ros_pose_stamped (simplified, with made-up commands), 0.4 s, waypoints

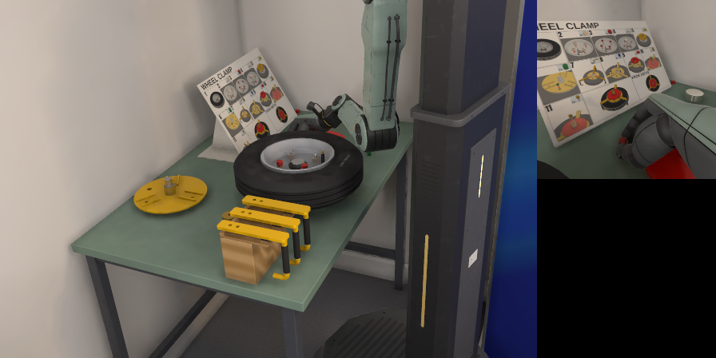R 573 -188 759, 38 55 -75, 82 -57 0, 3, tips 20 40 148, 21 72 150, 8 52 82, -13 50 72. Base. Camera -670 1215 1647, 61 -64 -47, -75 -66 -8
pose: {position: {x: 0.5726, y: -0.1883, z: 0.7589}, orientation: {x: -0.828, y: -0.432, z: -0.317, w: 0.164}}
gripper: {position: 0.0032}
thumb: {thumb_x: 0.0197, thumb_y: 0.0401, thumb_z: 0.1482}
index: {index_x: 0.0212, index_y: 0.0725, index_z: 0.1497}
middle: {middle_x: 0.0080, middle_y: 0.0524, middle_z: 0.0815}
ring: {ring_x: -0.0134, ring_y: 0.0497, ring_z: 0.0724}
base: {forward: 0.0000, left: 0.0000, turn_left: 0.000}

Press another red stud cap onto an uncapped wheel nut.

pose: {position: {x: 0.5729, y: -0.1879, z: 0.7654}, orientation: {x: -0.838, y: -0.436, z: -0.290, w: 0.151}}
gripper: {position: 0.0000}
thumb: {thumb_x: 0.0200, thumb_y: 0.0428, thumb_z: 0.1475}
index: {index_x: 0.0214, index_y: 0.0700, index_z: 0.1490}
middle: {middle_x: 0.0079, middle_y: 0.0523, middle_z: 0.0817}
ring: {ring_x: -0.0133, ring_y: 0.0490, ring_z: 0.0722}
base: {forward: 0.0001, left: 0.0000, turn_left: 0.000}
